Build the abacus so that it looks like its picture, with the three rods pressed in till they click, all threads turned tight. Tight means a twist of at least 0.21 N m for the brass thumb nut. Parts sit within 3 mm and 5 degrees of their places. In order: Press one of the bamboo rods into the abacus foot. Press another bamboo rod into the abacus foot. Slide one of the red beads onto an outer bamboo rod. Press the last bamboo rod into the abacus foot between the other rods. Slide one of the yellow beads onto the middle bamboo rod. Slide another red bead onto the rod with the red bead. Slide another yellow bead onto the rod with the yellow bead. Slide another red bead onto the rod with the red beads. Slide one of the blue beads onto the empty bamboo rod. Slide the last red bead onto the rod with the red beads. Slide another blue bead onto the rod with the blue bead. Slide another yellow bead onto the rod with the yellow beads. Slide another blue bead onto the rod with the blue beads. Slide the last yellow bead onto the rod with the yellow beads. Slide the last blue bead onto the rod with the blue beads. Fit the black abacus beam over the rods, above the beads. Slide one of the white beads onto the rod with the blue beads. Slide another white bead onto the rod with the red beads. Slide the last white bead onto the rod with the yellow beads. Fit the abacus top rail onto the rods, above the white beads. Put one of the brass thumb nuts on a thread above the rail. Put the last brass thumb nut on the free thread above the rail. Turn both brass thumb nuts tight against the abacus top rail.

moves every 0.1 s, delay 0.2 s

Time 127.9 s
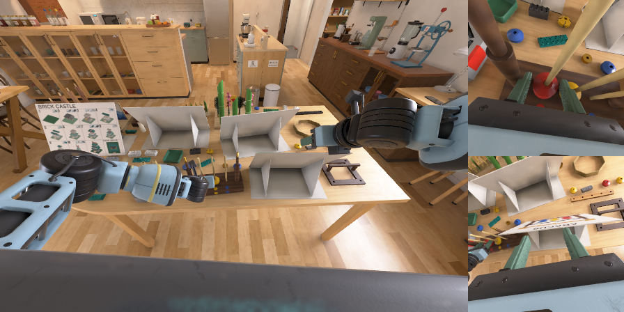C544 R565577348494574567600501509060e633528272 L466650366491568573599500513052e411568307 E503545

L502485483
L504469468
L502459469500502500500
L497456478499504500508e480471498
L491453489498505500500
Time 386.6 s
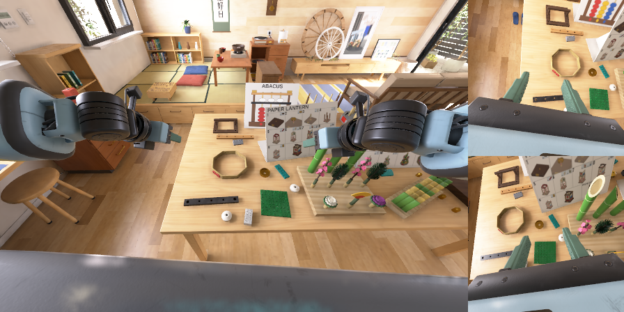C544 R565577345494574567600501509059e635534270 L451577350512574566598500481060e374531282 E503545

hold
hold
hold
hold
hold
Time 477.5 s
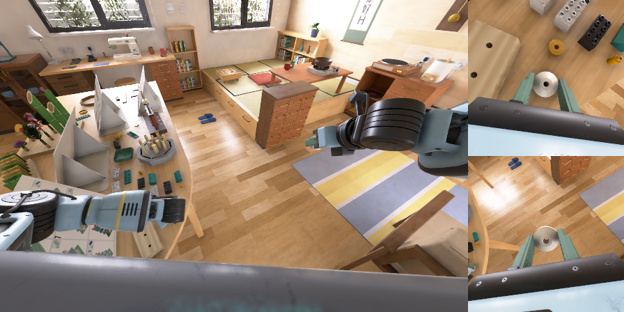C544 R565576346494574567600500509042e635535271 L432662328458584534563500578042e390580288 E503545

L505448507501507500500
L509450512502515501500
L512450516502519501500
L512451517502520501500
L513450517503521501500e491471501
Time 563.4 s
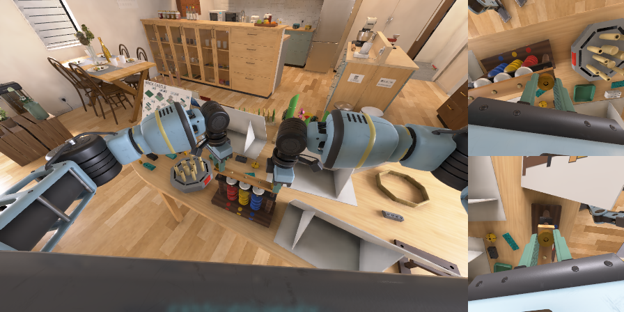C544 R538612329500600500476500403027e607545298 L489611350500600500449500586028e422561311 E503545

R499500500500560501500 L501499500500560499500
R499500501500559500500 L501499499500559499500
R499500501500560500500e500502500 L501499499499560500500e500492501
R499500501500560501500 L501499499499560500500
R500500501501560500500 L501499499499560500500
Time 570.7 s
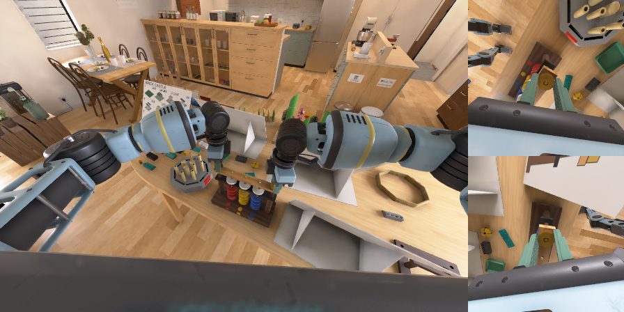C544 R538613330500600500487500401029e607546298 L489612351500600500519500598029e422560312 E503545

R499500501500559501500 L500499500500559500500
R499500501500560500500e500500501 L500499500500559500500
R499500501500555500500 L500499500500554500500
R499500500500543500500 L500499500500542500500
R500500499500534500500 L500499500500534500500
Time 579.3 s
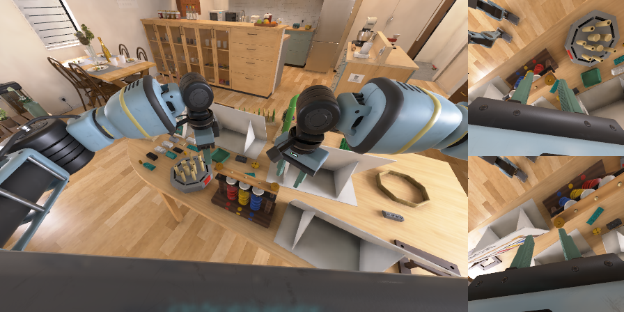C544 R542588319500600500430500572046e614535293 L479590342500600500474500597046e410549310 E503545

L498499499499500500500
hold
hold
hold
L500500499
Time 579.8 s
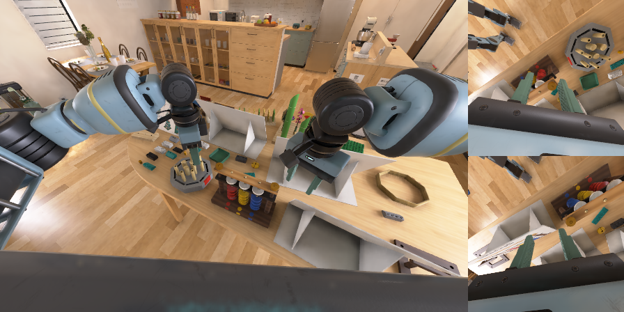C544 R545583312500600500430500572046e618532290 L473585337500600500474500597046e403545307 E503545

R499500500 L500500499
R499500500
hold
hold
hold
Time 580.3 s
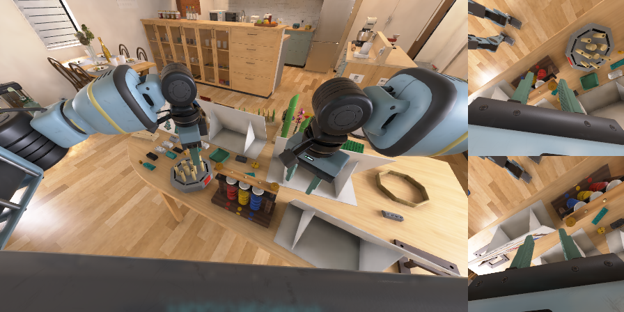C544 R544583312500600500430500572046e618532290 L473585337500600500474500597046e403545307 E503545

hold
hold
hold
hold
hold
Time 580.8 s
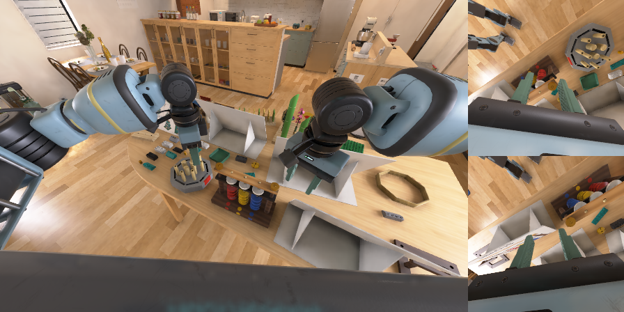C544 R544583312500600500430500572046e618532290 L473585337500600500474500597046e403545307 E503545

hold
hold
hold
hold
hold
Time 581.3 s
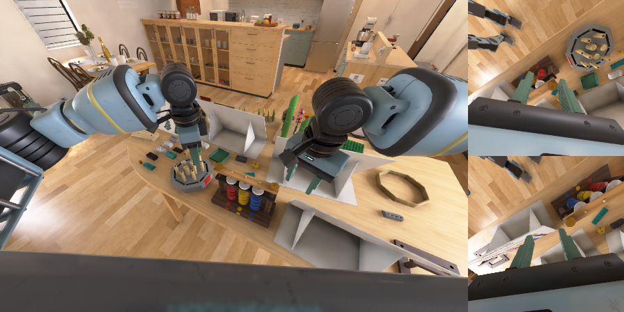C544 R544583312500600500430500572046e618532290 L473585337500600500474500597046e403545307 E503545

done
